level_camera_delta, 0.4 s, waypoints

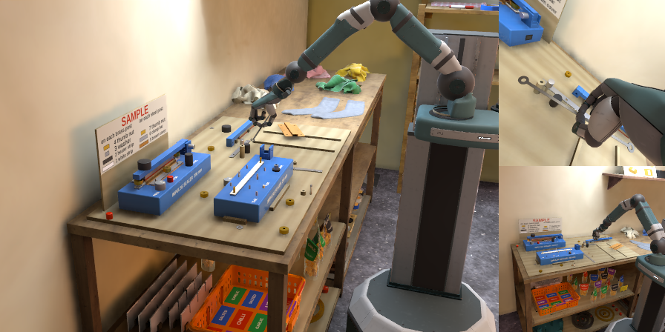R 48 608 1894, -2 100 -6, -95 0 33, 0, tips 17 37 107, 19 52 108, 6 44 66. Base. Camera 701, 0 37 93, 100 -1 0

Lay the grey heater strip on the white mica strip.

R500500500500500500500t500503498i500498499m500500500 B548500501
